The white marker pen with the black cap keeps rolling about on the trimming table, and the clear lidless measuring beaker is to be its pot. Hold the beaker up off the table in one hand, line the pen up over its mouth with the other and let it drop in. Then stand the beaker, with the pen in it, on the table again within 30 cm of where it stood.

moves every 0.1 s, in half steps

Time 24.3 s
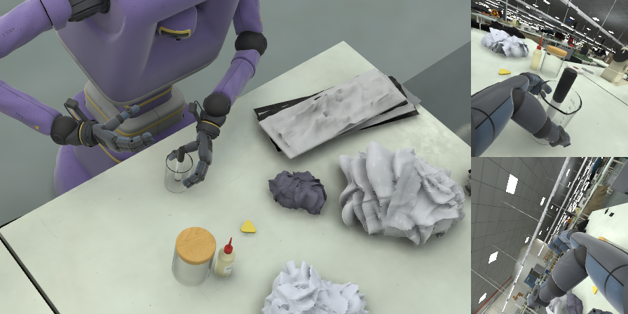C552 R488814513587466536536491407083t517489604i526592607m507592607e379814550 L514871525428554457449500586082t517508605i526411607m507411607e561854635

hold
hold
hold
hold
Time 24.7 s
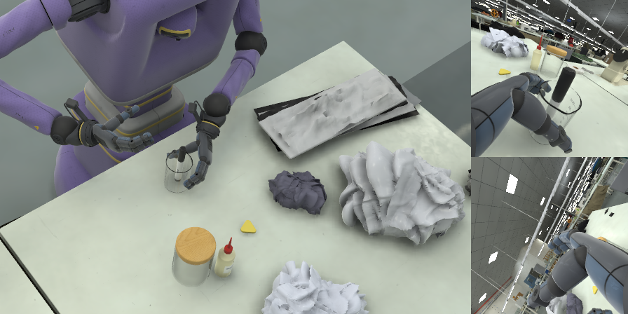C552 R488814513587466536536491407083t517489604i526592607m507592607e379814550 L514871525428554457449500586082t517511604i526408607m507408607e561854635

L508494508
L518490514
L531488521
L539482527
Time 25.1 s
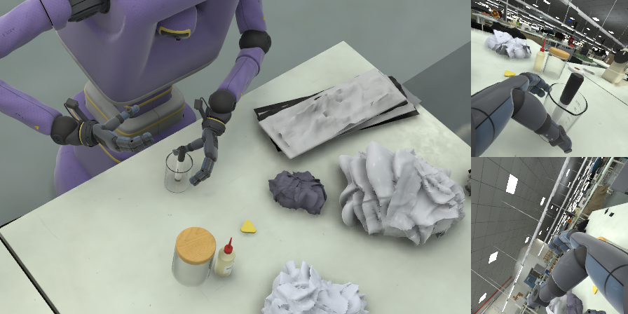C552 R488814513587466536536491407083t517489604i526592607m507592607e379814550 L518870527428554457449500586082t517511604i526408607m507408607e564854638

L547476531
L551468535e557486527
L555456535
L557446535498502500500
